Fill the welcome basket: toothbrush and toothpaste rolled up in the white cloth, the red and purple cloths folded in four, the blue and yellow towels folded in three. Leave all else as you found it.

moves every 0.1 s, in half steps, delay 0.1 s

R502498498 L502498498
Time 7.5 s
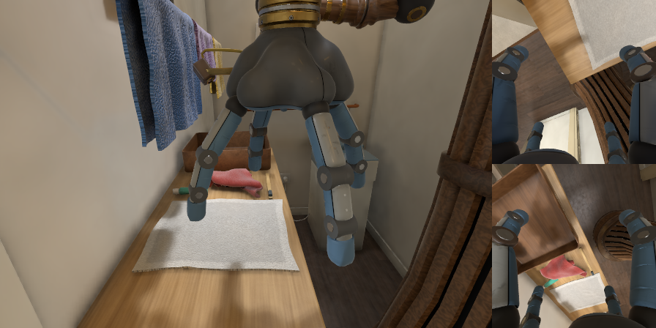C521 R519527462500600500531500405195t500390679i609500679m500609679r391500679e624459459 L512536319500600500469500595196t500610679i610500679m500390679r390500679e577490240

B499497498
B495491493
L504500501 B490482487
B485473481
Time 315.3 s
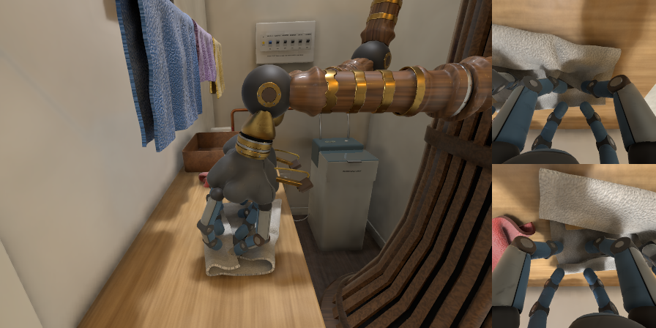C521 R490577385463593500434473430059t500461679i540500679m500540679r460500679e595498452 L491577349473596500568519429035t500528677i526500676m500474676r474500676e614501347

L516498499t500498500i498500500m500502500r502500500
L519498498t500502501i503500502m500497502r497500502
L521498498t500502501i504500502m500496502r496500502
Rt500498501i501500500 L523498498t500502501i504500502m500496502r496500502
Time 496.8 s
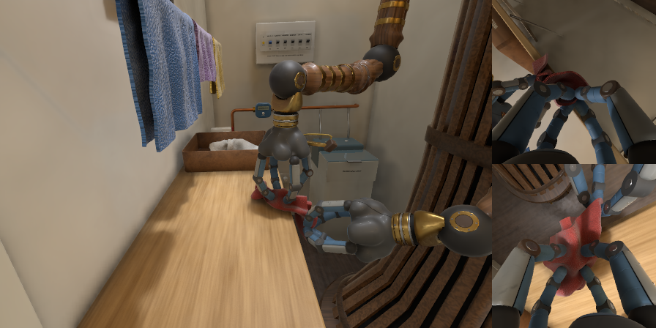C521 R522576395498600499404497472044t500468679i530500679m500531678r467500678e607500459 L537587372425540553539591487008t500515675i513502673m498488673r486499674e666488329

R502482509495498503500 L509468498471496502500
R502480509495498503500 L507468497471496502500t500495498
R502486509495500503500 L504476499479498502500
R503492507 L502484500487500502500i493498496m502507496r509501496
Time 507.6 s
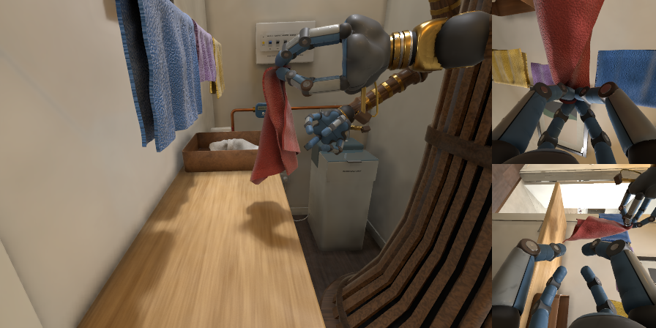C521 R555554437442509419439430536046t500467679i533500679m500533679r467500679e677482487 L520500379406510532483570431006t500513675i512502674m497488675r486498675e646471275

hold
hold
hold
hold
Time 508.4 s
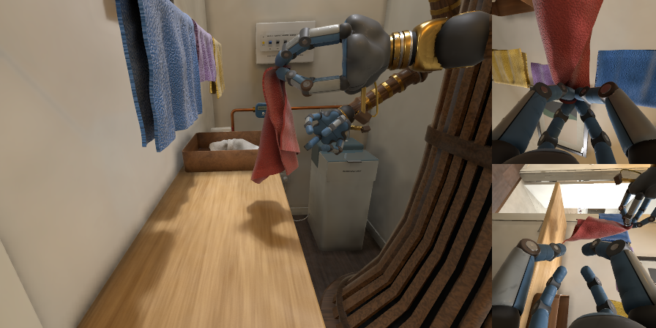C521 R555554437442509419439430536046t500467679i533500679m500533679r467500679e677482487 L520500379406510532483570431006t500513675i512502674m497488675r486498675e646471275

hold
hold
hold
hold
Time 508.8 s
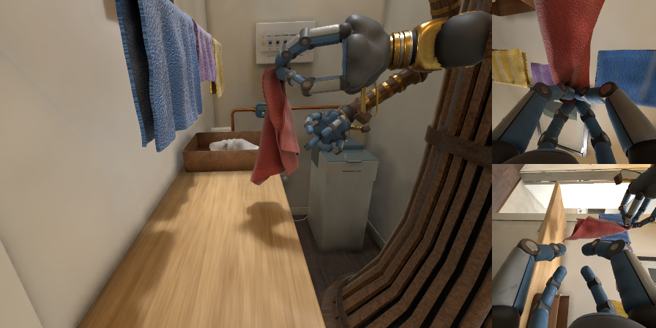C521 R555554437442509419439430536046t500467679i533500679m500533679r467500679e677482487 L520500379406510532483570431006t500513675i512502674m497488675r486498675e646471275

hold
hold
hold
hold
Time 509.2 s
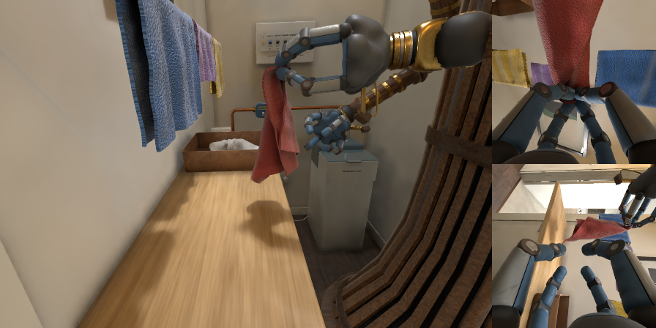C521 R555554437442509419439430536046t500467679i533500679m500533679r467500679e677482487 L520500379406510532483570431006t500513675i512502674m497488675r486498675e646471275

hold
hold
hold
hold
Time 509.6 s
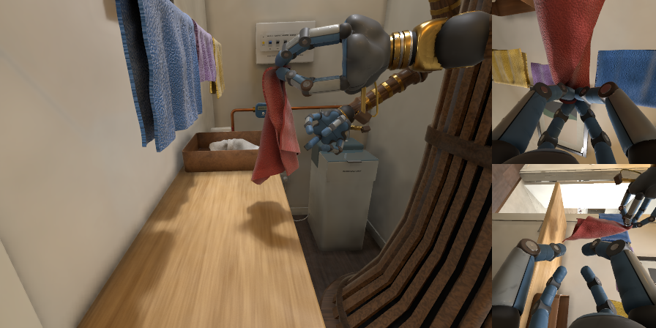C521 R555554437442509419439430536046t500467679i533500679m500533679r467500679e677482487 L520500379406510532483570431006t500513675i512502674m497488675r486498675e646471275

hold
hold
hold
hold
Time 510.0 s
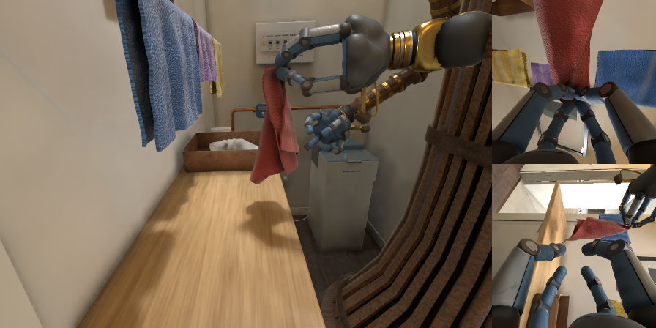C521 R555554437442509419439430536046t500467679i533500679m500533679r467500679e677482487 L520500379406510532483570431006t500513675i512502674m497488675r486498675e646471275

hold
hold
hold
hold
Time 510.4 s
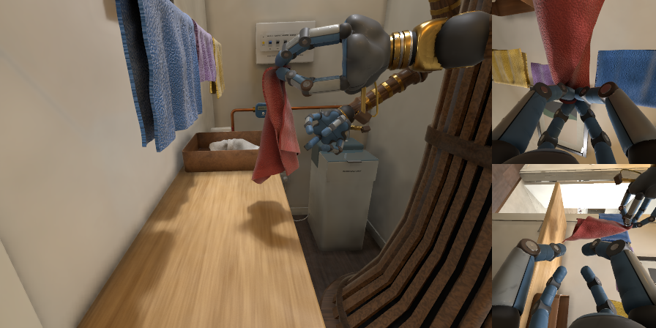C521 R555554437442509419439430536046t500467679i533500679m500533679r467500679e677482487 L520500379406510532483570431006t500513675i512502674m497488675r486498675e646471275

L498498500497502505500
L496498501493504513500
L495498503490506518500r512502494
L493496503487508522500
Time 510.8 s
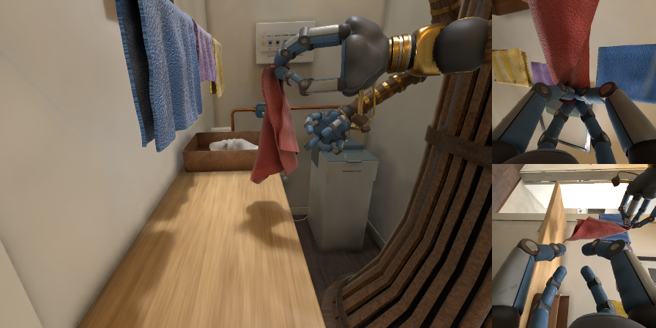C521 R555554437442509419439430536046t500467679i533500679m500533679r467500679e677482487 L519499380406503535476565428006t500513675i512502674m497488675r486498676e645471275

L491496502485508525500
L492496500484506527500
L491496502482506527500e458500485
L493496505480506527500e458500485
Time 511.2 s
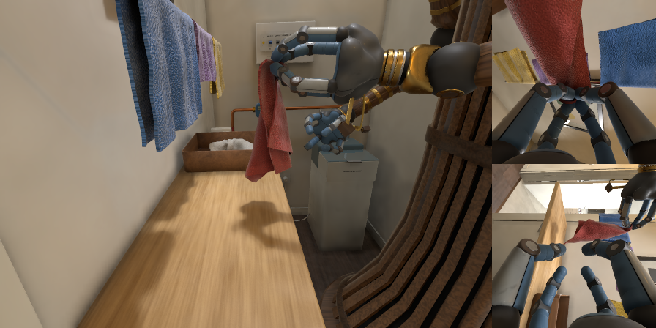C521 R555554437442509419439430536046t500467679i533500679m500533679r467500679e677482487 L517498380410488541458547422006t500513675i512501674m497488675r486499676e638471272

L493496503481502523500
L495498503482500519500
L497498504481498514500
L500498502481496513500e503502505
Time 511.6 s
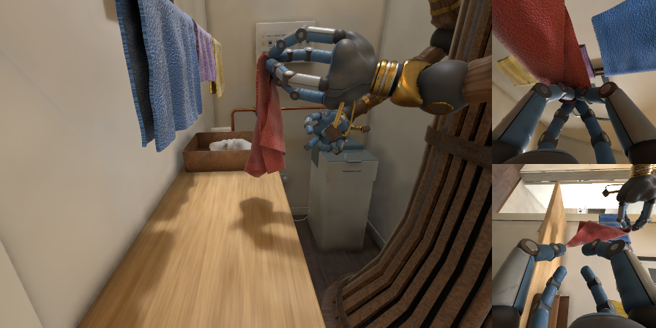C521 R555554437442509419439430536046t500467679i533500679m500533679r467500679e677482487 L516497381412482543453531417006t500513675i512501674m497488675r485499676e635472272

L502498502479494512500
L502500502477494512500
L500500502475496511500e509506508
L500500502473496513500
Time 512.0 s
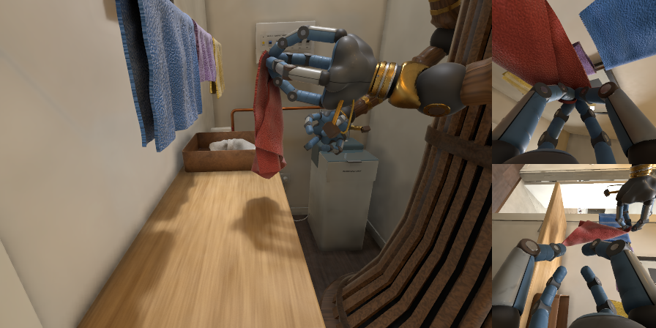C521 R555554437442509419439430536046t500467679i533500679m500533679r467500679e677482487 L516497381412481543455511412006t500513675i512501674m497488675r485499676e637473274

L500500502471494514500e510506510
L499498504470492516500
L499498504470494516500
L500500502471494514500e512506513
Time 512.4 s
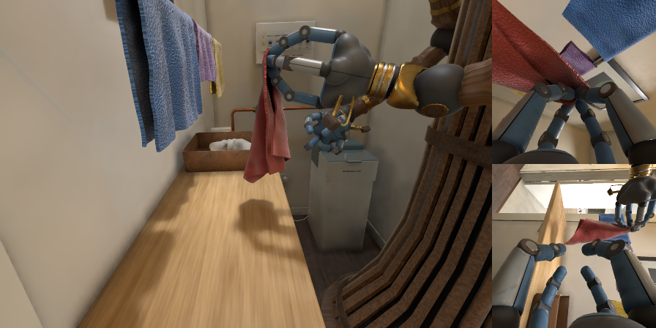C521 R555554437442509419439430536046t500467679i533500679m500533679r467500679e677482487 L515497382412480543459485410005t500513675i512501674m497488675r485499676e640475277

L500500502469492514500
L500500502468492516500
L501500504468494518500
L501500504466494516500e532510531
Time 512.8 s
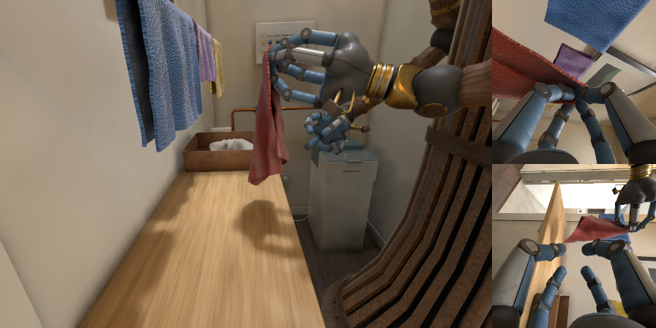C521 R555554437442509419439430536046t500467679i533500679m500533679r467500679e677482487 L515497382412480543468459415005t500513675i512501674m497488675r485499677e644476281

L500498502468492516500m503509495e552514547
L500498502468492516500e550516553
L501500504468494516500e545514550
L502498502468494516500e540512547
